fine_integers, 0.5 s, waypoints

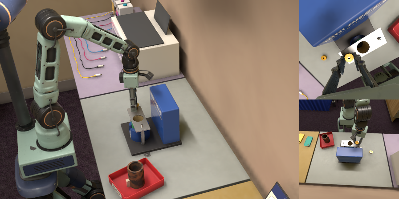R 393 89 140, -1 0 -100, -30 -95 0, 31. Base. Camera 110 -1371 1279, 19 78 -60, 96 -27 -5
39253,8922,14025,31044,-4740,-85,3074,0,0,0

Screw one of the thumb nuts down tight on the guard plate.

39264,8885,14032,23818,-20347,2,69,20,-7,0
